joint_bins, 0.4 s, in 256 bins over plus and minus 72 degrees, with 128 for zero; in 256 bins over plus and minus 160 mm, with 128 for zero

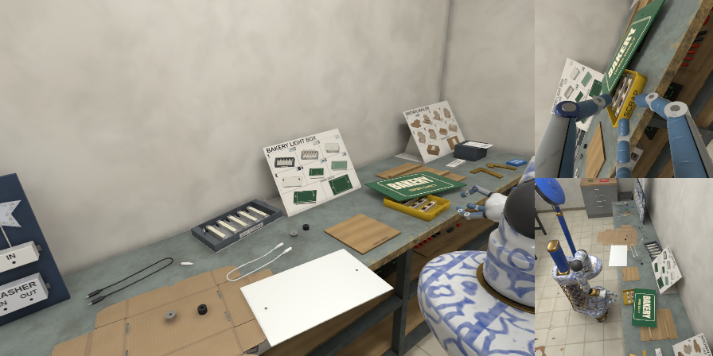R joints 84 54 4 127 109 71 1, 357 -364 74, 95 -17 -27, -26 9 -96, 38, tips 0 -28 147, 23 13 147, -24 14 147. Torso joints 586. Base. Camera -108 645 594, 82 -44 -36, -51 -86 -10

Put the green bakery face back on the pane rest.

128 128 128 128 128 128 128 69 128 128 128 128 128 128 128 128 128 128 134 72 128
